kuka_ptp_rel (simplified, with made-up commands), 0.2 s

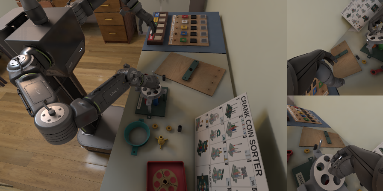R joints 91 44 -104 112 61 -42 62, 511 -52 951, -8 24 -97, 90 43 4, 14, tips 14 25 104, 20 51 105, 6 53 105, -8 37 47, -18 35 43. L joints 103 69 -88 131 73 -76 55, 455 214 1079, -1 0 -100, -99 17 1, 50, tips 12 -8 105, 20 -70 105, 5 -70 105, -8 -34 55, -18 -33 50. Torso joints 722. Base. Camera 629 -543 1556, -19 57 -80, 98 19 -10

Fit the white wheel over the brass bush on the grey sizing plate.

R: PTP_REL {A1 -0.90, A2 -0.16, A3 -0.05, A4 -0.37, A5 -0.99, A6 0.37, A7 0.26}
R: GRIP(0.1)
R: SET_thumb({thumb_x -0.7, thumb_y -1.5, thumb_z 0.8})
